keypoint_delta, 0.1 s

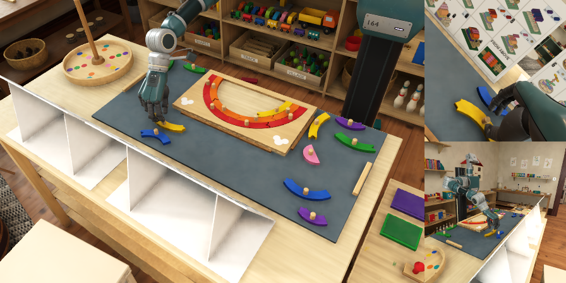R -201 719 798, 0 100 0, -33 1 -94, 21, tips 15 29 125, 24 64 125, 6 65 125, -10 40 66, -21 39 59. Base. Camera 780, -4 73 68, 100 6 0

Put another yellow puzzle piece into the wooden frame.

R499501500501500503498500495t500500500i500500500m500500500r500500500l500500500 B500500500
